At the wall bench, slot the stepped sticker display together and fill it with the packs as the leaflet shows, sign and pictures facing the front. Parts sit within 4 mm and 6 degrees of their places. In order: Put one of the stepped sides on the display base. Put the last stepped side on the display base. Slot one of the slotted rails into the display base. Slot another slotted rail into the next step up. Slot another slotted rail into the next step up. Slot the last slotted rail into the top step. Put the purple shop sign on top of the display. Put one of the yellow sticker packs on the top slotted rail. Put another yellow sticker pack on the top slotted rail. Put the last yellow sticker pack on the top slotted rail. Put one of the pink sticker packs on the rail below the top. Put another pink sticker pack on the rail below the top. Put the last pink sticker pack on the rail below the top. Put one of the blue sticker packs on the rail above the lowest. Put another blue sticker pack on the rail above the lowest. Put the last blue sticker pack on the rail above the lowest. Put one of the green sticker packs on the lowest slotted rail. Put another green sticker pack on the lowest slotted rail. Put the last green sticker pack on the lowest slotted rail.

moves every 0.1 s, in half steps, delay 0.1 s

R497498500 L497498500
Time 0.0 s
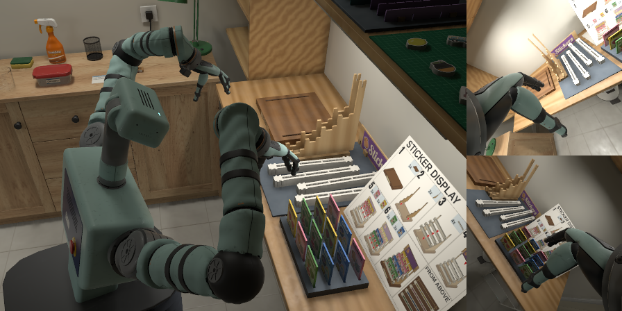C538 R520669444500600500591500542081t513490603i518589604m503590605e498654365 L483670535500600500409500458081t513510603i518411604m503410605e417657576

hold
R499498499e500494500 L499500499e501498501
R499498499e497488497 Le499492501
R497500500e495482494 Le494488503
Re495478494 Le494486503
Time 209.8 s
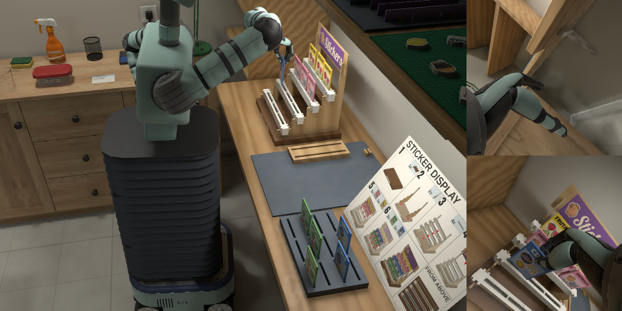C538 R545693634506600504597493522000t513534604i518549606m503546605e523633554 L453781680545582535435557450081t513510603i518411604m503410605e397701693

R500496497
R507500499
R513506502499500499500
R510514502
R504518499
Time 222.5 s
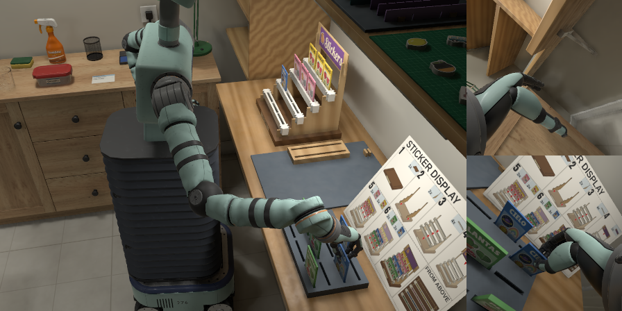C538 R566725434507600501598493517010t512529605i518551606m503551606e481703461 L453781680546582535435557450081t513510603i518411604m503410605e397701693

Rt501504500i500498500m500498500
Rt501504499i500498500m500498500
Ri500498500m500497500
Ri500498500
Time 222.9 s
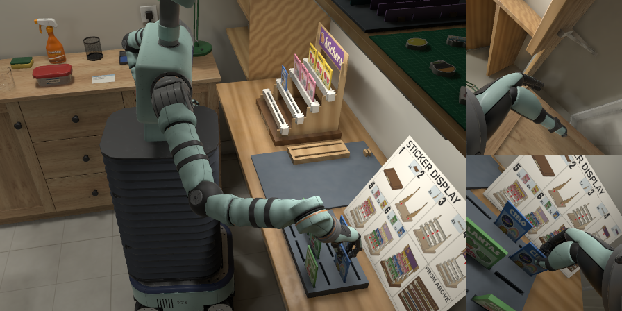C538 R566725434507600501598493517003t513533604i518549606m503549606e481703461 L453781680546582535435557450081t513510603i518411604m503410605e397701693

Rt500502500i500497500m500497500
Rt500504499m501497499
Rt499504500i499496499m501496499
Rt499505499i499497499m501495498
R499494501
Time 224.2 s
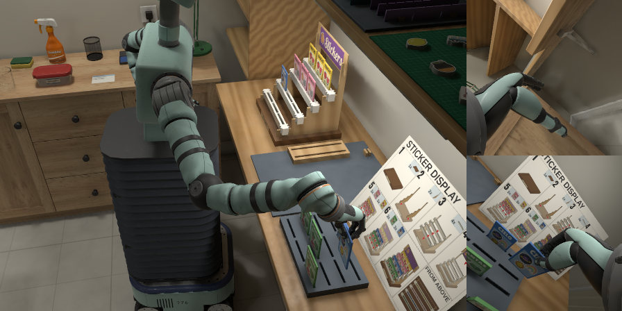C538 R566704434507600501598493517001t513533604i517547606m504545605e482692457 L453781680546582535435557450081t513510603i518411604m503410605e397701693

R494464573e485504495
R491474597e479512498
R489484610e479512498
R489486613e483504496
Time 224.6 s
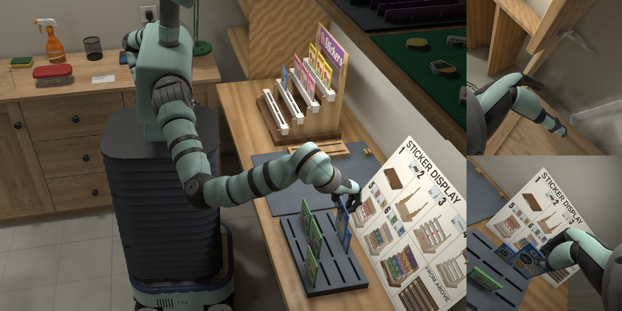C538 R565698449507600500598493517001t513533604i517547606m504545605e478692456 L453781680545582535435557450081t513510603i518411604m503410605e397701693

R491488611e492498497
R491488611e500492497
R491490611e507488499
R491490611e517484501
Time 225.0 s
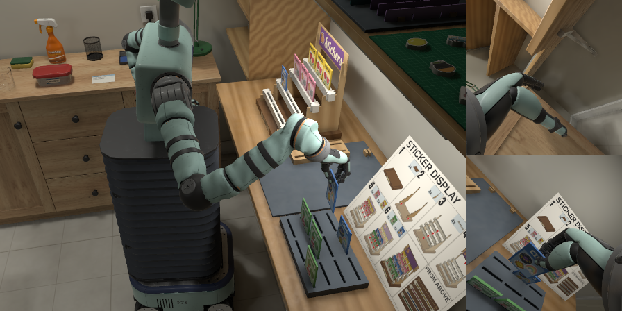C538 R562696476507600500598493517001t513533604i517547606m504545605e477691456 L453781680545582535435557450081t513510603i518411604m503410605e397701693

R489488610503498500500e524478502
R491490611e531476504
R491490611503496500500e541476509
R491490611e552480515
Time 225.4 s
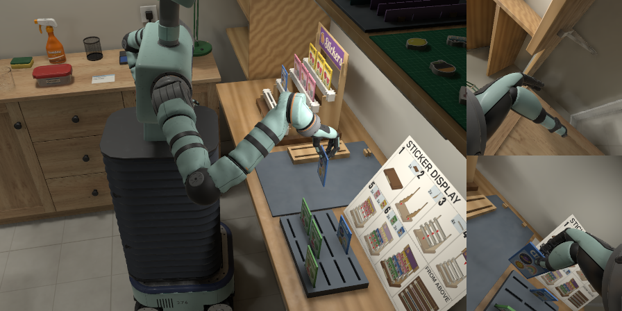C538 R560694497507600500598493517001t513533604i517547606m504545605e481687456 L453781680546582535435557450081t513510603i518411604m503410605e397701693

R492490610503496500500e560482521
R492492610e568486530
R491492611504496499500e573488542
R489490613e577490549
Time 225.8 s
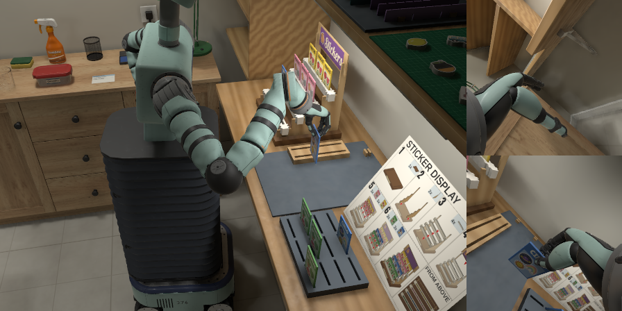C538 R558693524507600501598493520001t513533604i517547606m504545605e499682463 L453781680545582535435557450081t513510603i518411604m503410605e397701693

R489490613503496500500e581490556
R491492611501496499500e582488569
R491494611501496499500
R489494610
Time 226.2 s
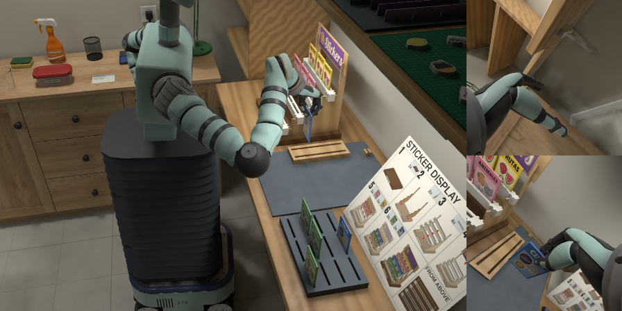C538 R557692545507600502597493521001t513533604i517547606m504545605e512679474 L453781680545582535435557450081t513510603i518411604m503410605e397701693

R489494610
R489494610e559482595
R488496608e551486600
R490498607e542484600
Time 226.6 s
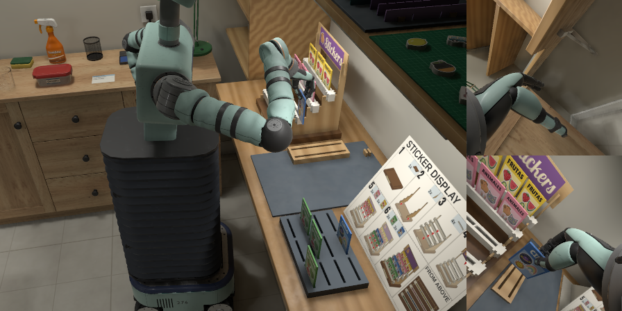C538 R554692573507600502597493522001t513533604i517547606m504545605e529673499 L453781680545582535435557450081t513510603i518411604m503410605e397701693

R491498609e534484602
R491498609e525488604
R490498607e515490605
R488502603e507496602
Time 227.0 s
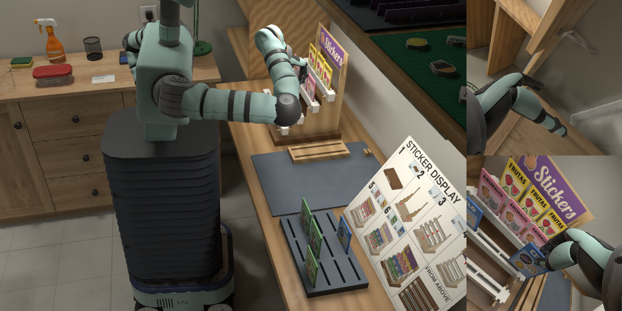C538 R553692597507600502597493522001t513533604i517547606m504545605e535669522 L453781680545582535435557450081t513510603i518411604m503410605e397701693

R489506589
R493514569
R496520537
R497520511
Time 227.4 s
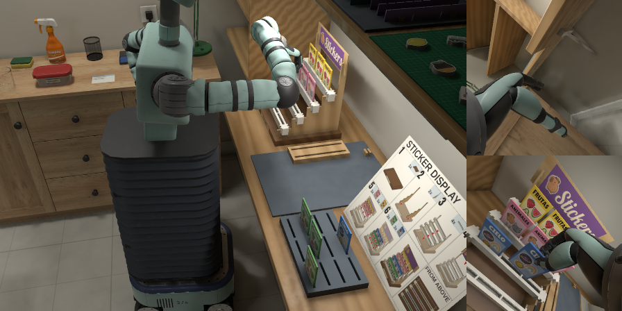C538 R551695615507600502597493522001t513533604i517547606m504545605e535670537 L453781680545582535435557450081t513510603i518411604m503410605e397701693

R499512499
hold
hold
hold
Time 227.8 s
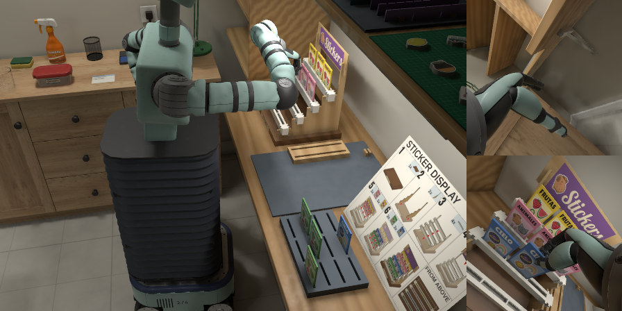C538 R551697616507600503597492522001t513533604i517547606m504545605e535672537 L453781680545582535435557450081t513510603i518411604m503410605e397701693

hold
hold
hold
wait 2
R497498494
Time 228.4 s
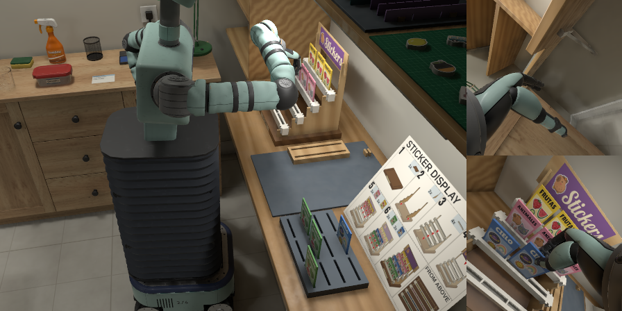C538 R551697616507600503597492523001t513533604i517547606m504545605e535672537 L453781680545582535435557450081t513510603i518411604m503410605e397701693

hold
hold
hold
R500498497500498500500
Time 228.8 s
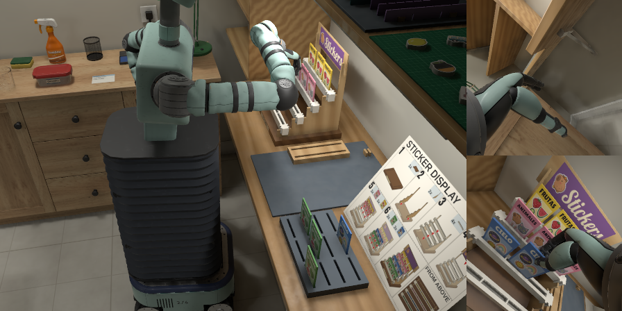C538 R551698616507600503597492523001t513533604i517547606m504545605e535672536 L453781680545582535435557450081t513510603i518411604m503410605e397701693

R500500497503496500500
R500502497504494499500
R500504497501494499500
R500512497
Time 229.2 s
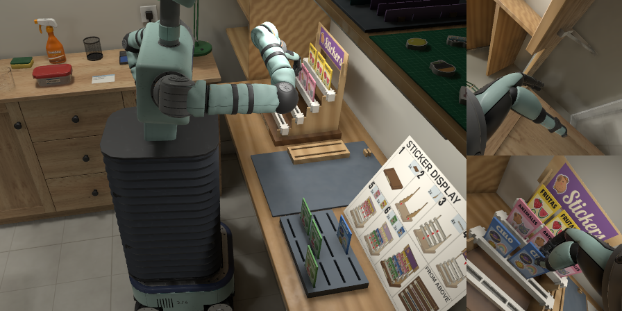C538 R551699615507600504596492526001t513533604i517547606m504545605e535674535 L453781680545582535435557450081t513510603i518411604m503410605e397701693

R497518497
R497522497
R499522499
R497514500
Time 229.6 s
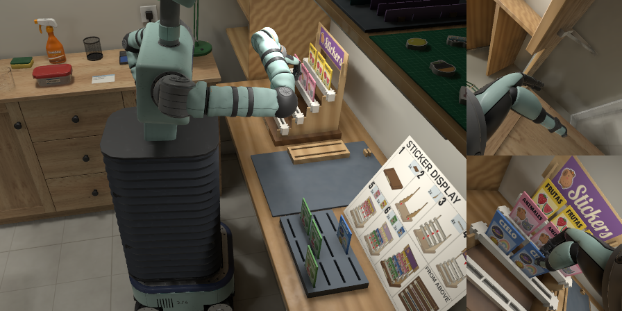C538 R551703615507600504596492526001t513533604i517547606m504545605e534677534 L453781680545582535435557450081t513510603i518411604m503410605e397701693

hold
R497498497
hold
hold
Rt499502500m500501500
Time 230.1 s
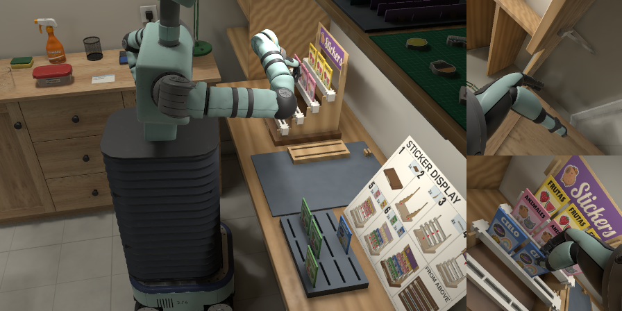C538 R551705616507600504596492526001t512532605i517547606m504546605e534678534 L453781680545582535435557450081t513510603i518411604m503410605e397701693

Rt500501500i500499500m499500500
Rt500499500i500501500m500501500
Ri500501500
Rt500498500i500502500m501502500
Rt500497500i500503500m500503500
Rt500497500i500503500m500503500
Rm500503500
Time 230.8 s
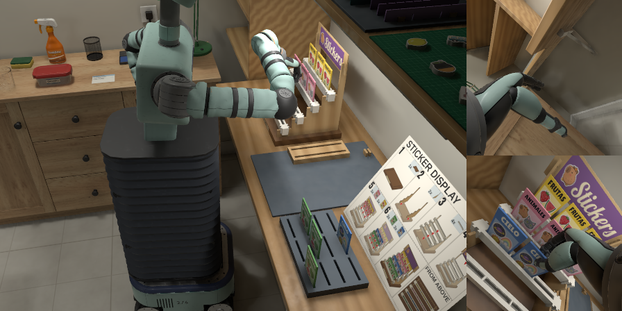C538 R551705615507600504596492526008t512529605i517550606m504549605e534679534 L453781680545582535435557450081t513510603i518411604m503410605e397701693

Rm500502500
Ri500500499
hold
hold
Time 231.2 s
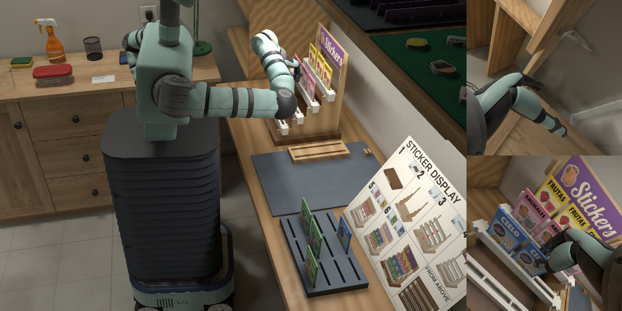C538 R551705615507600504596492526010t512528605i517550605m504551605e534678534 L453781680545582535435557450081t513510603i518411604m503410605e397701693

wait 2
R497494497
R497484497
R499472496e501492501
R500458492
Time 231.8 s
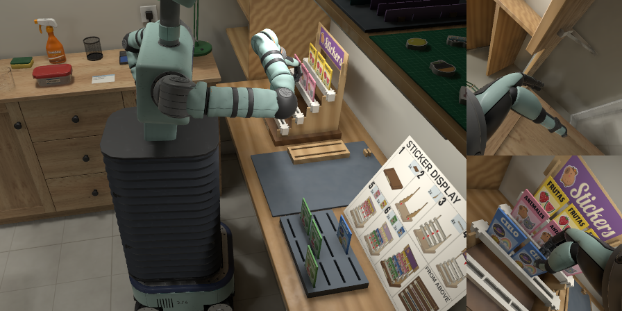C538 R551703615507600504596492526010t512528605i517551605m504551605e534678534 L453781680545582535435557450081t513510603i518411604m503410605e397701693

R501450483
R506454454
R513466423
R517480403
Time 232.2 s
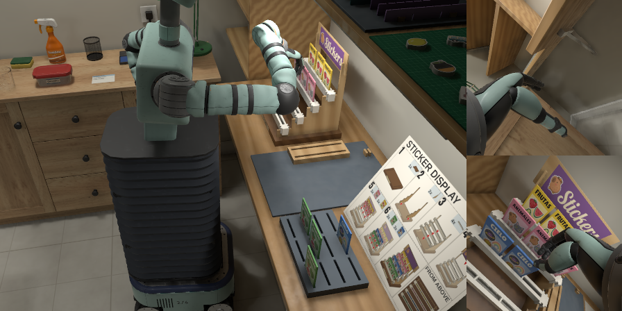C538 R553694608507600505596492526010t512528605i517551605m504551605e535672525 L453781680546582535435557450081t513510603i518411604m503410605e397701693

R517488395e489516405
R516496390
R516500390
R515502392
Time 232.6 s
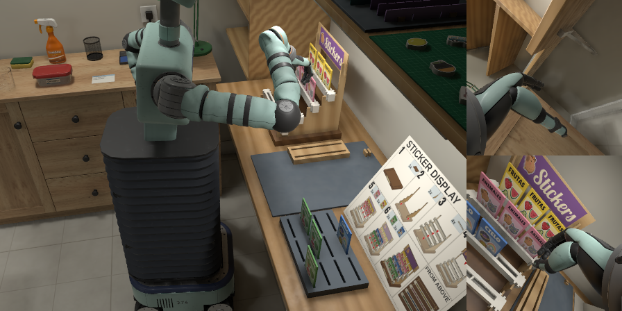C538 R557692586508600505596491527010t512528605i517551605m504551605e531676504 L453781680545582535435557450081t513510603i518411604m503410605e397701693

R515504392e456526407
R513506393499502501500e450528413
R512508392499504501500e446522417
R512510392497504500500e441518421
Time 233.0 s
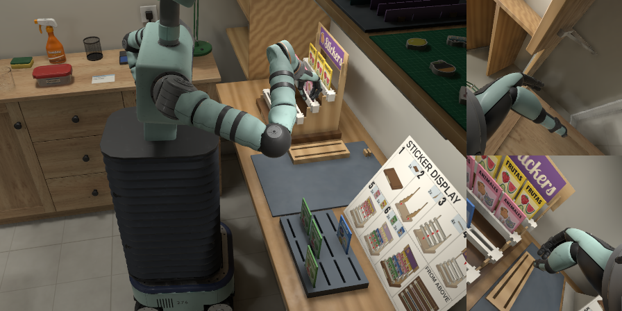C538 R561693562507600505596492526010t512528605i517551605m504551605e520681484 L453781680546582535435557450081t513510603i518411604m503410605e397701693

R512512394497504500500e437516428
R512512394499504501500e432514435
R512512394499504501500e429512440
R512514394497504500500e430510447
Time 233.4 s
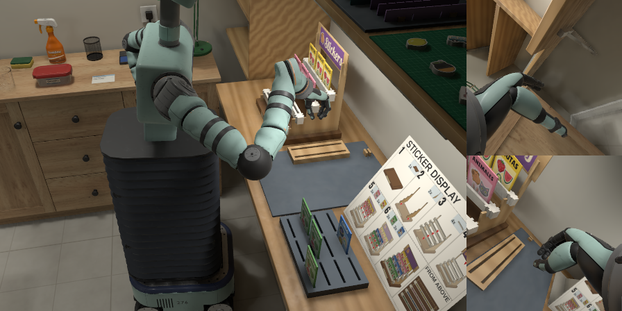C538 R563696541507600504597492524010t512528605i517551605m504551605e509684472 L453781680545582535435557450081t513510603i518411604m503410605e397701693

R509516394497506500500e431510454
R510516396
R510516396497504500500
R510518396497504500500e445510475
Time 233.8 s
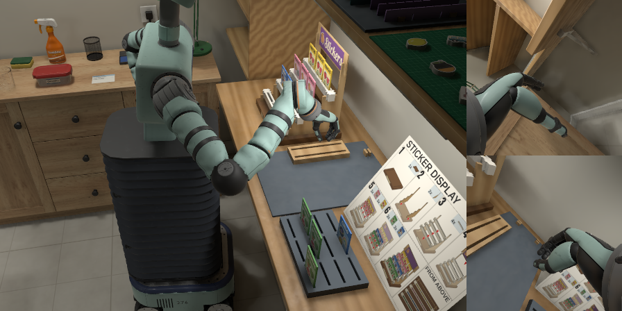C538 R566700518507600503598493521010t512528605i517551605m504551605e494686462 L453781680546582535435557450081t513510603i518411604m503410605e397701693

R509518397497504500500e451514482
R509520397e458514487
R510520396500504500500e465514491
R510520399e473514495
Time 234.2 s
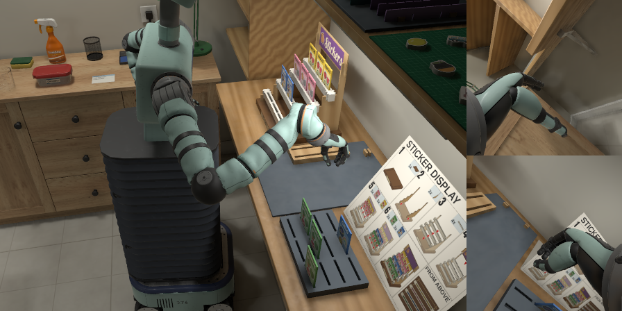C538 R569705492507600502598493519010t512528605i517551605m504551605e481690456 L453781680546582535435557450081t513510603i518411604m503410605e397701693

R510520399497502500500e479514498
R509522397e489516502
R509522400
R507528415
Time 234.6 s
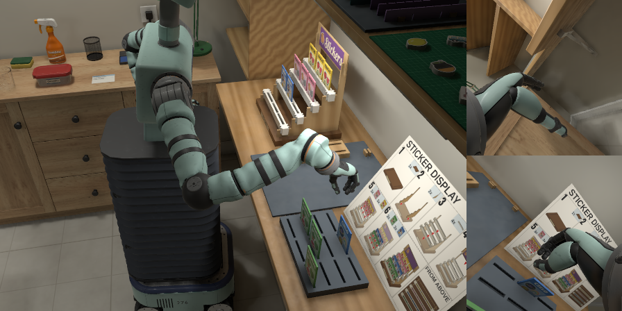C538 R571710468507600502598493518010t512528605i517551605m504551605e478693456 L453781680546582535435557450081t513510603i518411604m503410605e397701693

R507532434
R504530463
R502526490
R501514501
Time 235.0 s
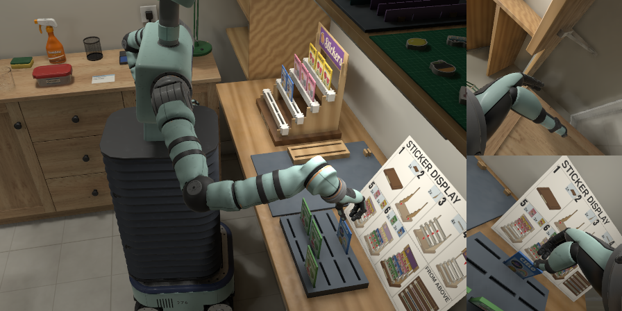C538 R572717456507600502598493517010t512528605i517551605m504551605e478696458 L453781680546582535435557450081t513510603i518411604m503410605e397701693

hold
hold
hold
hold
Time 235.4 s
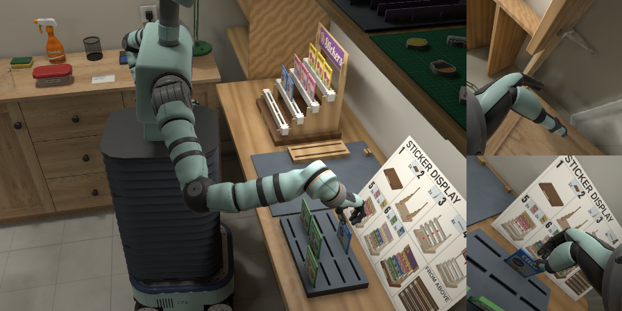C538 R572719456506600502598493517010t512528605i517551605m504551605e478696458 L453781680545582535435557450081t513510603i518411604m503410605e397701693

hold
hold
R500496506
hold
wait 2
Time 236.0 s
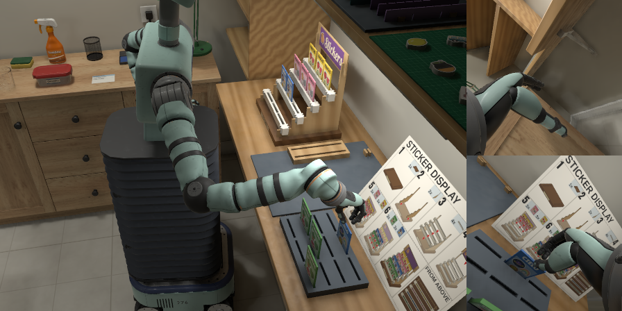C538 R572719456506600502598493517010t512528605i517551605m504551605e478696458 L453781680546582535435557450081t513510603i518411604m503410605e397701693

R496508501t500497500i500503500m500502500
R496518501
R496524501
R497526500
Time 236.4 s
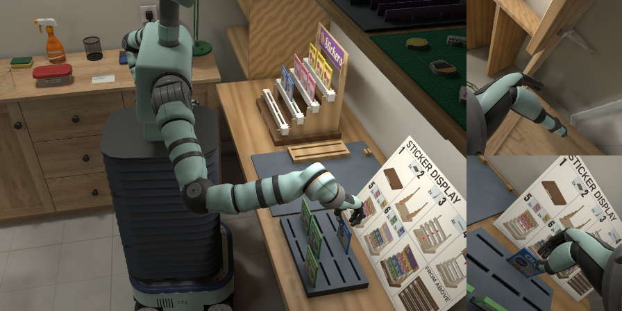C538 R572723456506600501598493517014t512526605i517553605m504553605e477698458 L453781680546582535435557450081t513510603i518411604m503410605e397701693

R499516501
hold
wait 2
Rt500503500i501498500m499498500
hold
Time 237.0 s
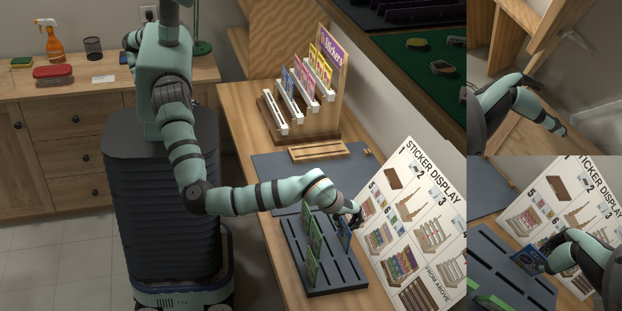C538 R572725456506600502598493517015t512526605i517553605m504553605e477700459 L453781680546582535435557450081t513510603i518411604m503410605e397701693

Rt500503500i501498500m500498500
Rt501504500i500498500m500498500
Rt501504500i500498500m500498500
Rt501505500i500498500m500498500
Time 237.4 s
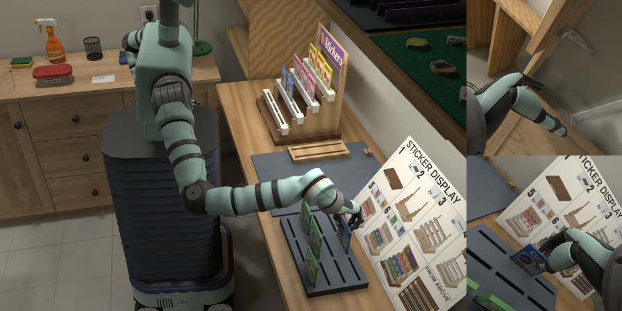C538 R572725456506600502598493517009t512529605i518551605m503550605e477700459 L453781680546582535435557450081t513510603i518411604m503410605e397701693

Rt501504499i500498500m500498500
Ri500498500m500497500
Ri500498500
Rt500502500i499498500
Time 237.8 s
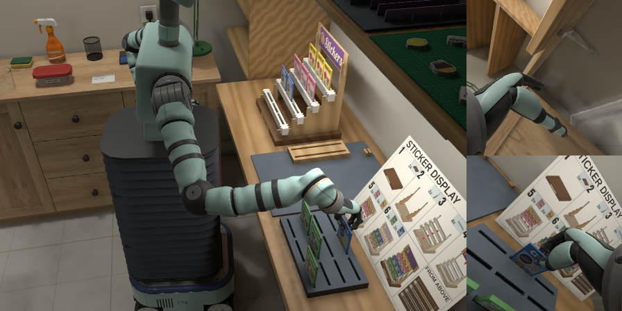C538 R572725456506600502598493517002t514533604i518549605m503548606e477700459 L453781680546582535435557450081t513510603i518411604m503410605e397701693

Rt500504499i499498500m500497500
Rt499505499i500498500
Rt499506498i500498500m501496499
R500484500t499507498m501496498
R500468500i500498500
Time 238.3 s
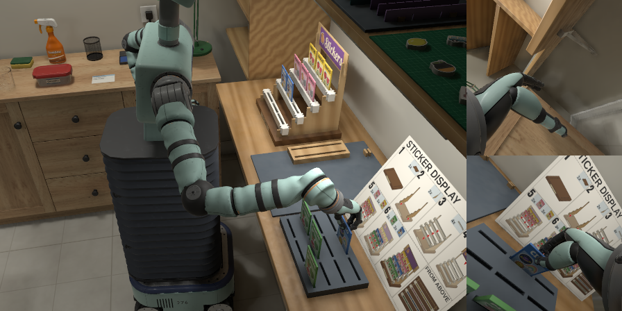C538 R572725456506600502598493517001t513534604i518547606m503547606e477700459 L453781680546582535435557450081t513510603i518411604m503410605e397701693

R499446501
R498430504
R498424504e510466491
R498424504
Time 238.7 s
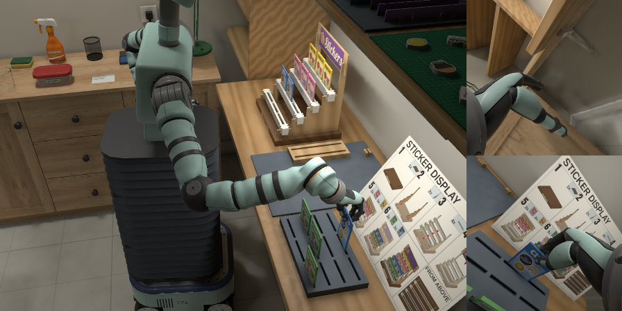C538 R572713456506600501598493517000t513535604i518548606m504547606e478692456 L453781680546582535435557450081t513510603i518411604m503410605e397701693

R496434517
R494446538
R491464568
R487474593
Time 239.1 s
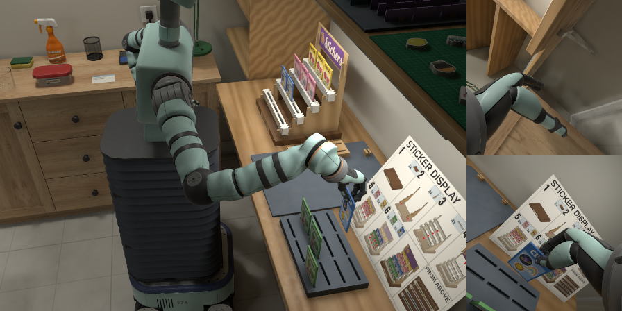C538 R571701460507600501598493517000t513535604i518548606m504547606e479686455 L453781680545582535435557450081t513510603i518411604m503410605e397701693

R487480604500498500500e501488499
R487484607e510490502
R487486607e517488504
R485488608e524486505
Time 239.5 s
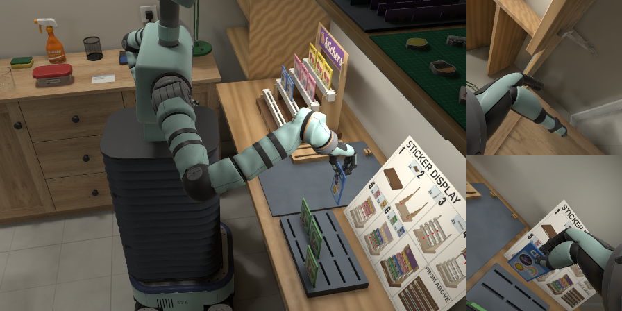C538 R569697482507600500598493518000t513535604i518548606m504547606e479683455 L453781680546582535435557450081t513510603i518411604m503410605e397701693

R487488607e532488509
R487486607503498500500e543488515
R485486608e551492521
R485488608501496499500e557496527
